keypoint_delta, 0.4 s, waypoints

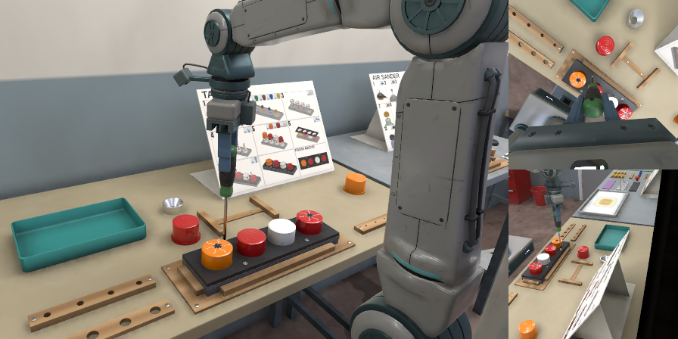R -33 272 665, 1 100 1, 20 -1 98, 31. Base. Camera 1351, 2 40 92, 100 -6 0

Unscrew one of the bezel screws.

R501500500490500540507500457 B500500500
